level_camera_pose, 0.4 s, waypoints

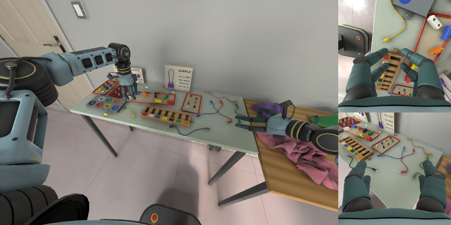R 351 361 332, -37 47 80, 91 0 41, 112, tips 19 -66 131, 19 66 131, -19 66 131, -19 -66 131. L -207 377 510, 0 100 0, -1 0 100, 25, tips 19 21 131, 19 -20 131, -19 -20 131, -19 20 131. Base. Camera 515, 0 71 70, 100 0 0
R588590333463547580591500541112t500500500i500500500m500500500r500500500 L448594378500600500499500600025t500500500i500500500m500500500r500500500 B500500500

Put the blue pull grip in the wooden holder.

B552524500
